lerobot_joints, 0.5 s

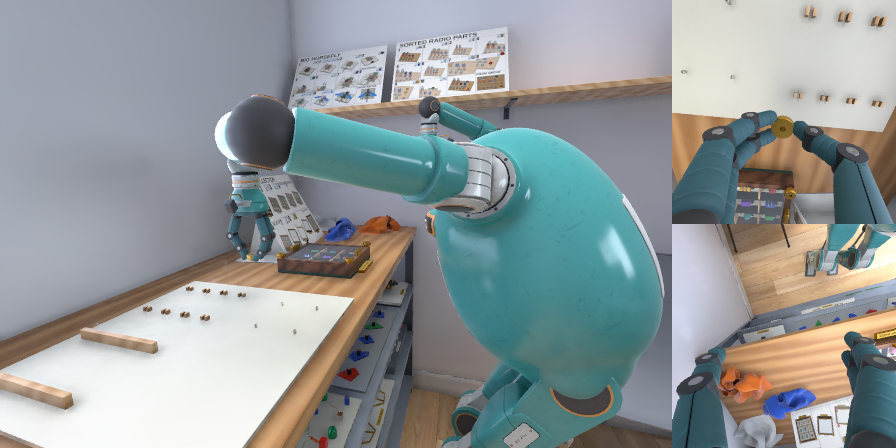R joints 143 116 -83 129 124 -110 -42, 291 -358 245, 0 0 -100, 0 100 0, 126, tips 0 -75 146, 12 74 147, -12 74 147. L joints 110 82 -78 102 -77 89 59, 503 296 108, 0 0 -100, 97 25 0, 16, tips 0 17 145, 12 -16 146, -12 -15 147. Torso joints 414. Base. Camera -43 822 299, 51 -84 -17, -86 -52 -3
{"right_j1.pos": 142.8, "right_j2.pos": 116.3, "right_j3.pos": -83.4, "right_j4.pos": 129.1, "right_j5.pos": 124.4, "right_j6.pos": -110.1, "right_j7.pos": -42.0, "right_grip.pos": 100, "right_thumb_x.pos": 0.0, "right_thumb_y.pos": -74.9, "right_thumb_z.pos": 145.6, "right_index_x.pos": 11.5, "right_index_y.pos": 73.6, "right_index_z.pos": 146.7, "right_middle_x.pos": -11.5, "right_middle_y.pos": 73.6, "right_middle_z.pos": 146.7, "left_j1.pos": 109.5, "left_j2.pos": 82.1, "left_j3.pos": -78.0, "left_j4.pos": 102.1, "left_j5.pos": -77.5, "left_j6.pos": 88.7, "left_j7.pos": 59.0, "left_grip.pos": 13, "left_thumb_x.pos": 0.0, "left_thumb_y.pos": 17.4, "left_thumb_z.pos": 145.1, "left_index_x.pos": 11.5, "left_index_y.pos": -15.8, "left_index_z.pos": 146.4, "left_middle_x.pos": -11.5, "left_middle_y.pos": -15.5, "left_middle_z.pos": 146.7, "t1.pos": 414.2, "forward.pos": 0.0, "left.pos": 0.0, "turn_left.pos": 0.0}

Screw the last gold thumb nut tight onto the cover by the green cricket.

{"right_j1.pos": 142.8, "right_j2.pos": 116.4, "right_j3.pos": -83.4, "right_j4.pos": 129.1, "right_j5.pos": 124.4, "right_j6.pos": -110.1, "right_j7.pos": -42.0, "right_grip.pos": 100, "right_thumb_x.pos": 0.0, "right_thumb_y.pos": -74.9, "right_thumb_z.pos": 145.6, "right_index_x.pos": 11.5, "right_index_y.pos": 73.6, "right_index_z.pos": 146.8, "right_middle_x.pos": -11.5, "right_middle_y.pos": 73.6, "right_middle_z.pos": 146.8, "left_j1.pos": 114.2, "left_j2.pos": 61.8, "left_j3.pos": -78.9, "left_j4.pos": 91.1, "left_j5.pos": -78.6, "left_j6.pos": 89.7, "left_j7.pos": 102.7, "left_grip.pos": 1, "left_thumb_x.pos": 0.0, "left_thumb_y.pos": 3.3, "left_thumb_z.pos": 139.4, "left_index_x.pos": 11.5, "left_index_y.pos": -5.4, "left_index_z.pos": 142.6, "left_middle_x.pos": -11.5, "left_middle_y.pos": -2.6, "left_middle_z.pos": 141.7, "t1.pos": 414.3, "forward.pos": -0.1, "left.pos": 0.0, "turn_left.pos": 0.0}
